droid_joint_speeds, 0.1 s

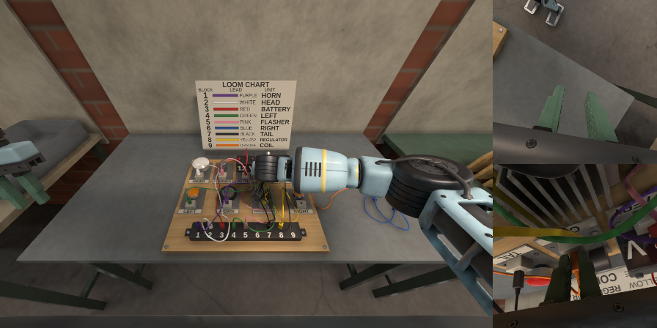R joints 103 19 -100 89 38 -78 97, 621 -91 60, 62 -17 -77, 26 97 0, 11. L joints 138 79 -106 100 107 -109 41, 384 473 233, -27 -9 -96, -30 95 -1, 28. Torso joints 430. Base. Head 0 45. Camera 183 0 543, 71 0 -70, 0 -100 0

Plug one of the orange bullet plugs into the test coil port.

[0.00, 0.01, 0.00, 0.01, 0.00, 0.00, 0.00, 0.76, 0.00, 0.01, 0.00, 0.01, 0.00, 0.00, 0.01, 0.75, 0.000, 0.000, 0.000, 0.00, 0.00, 0.00]
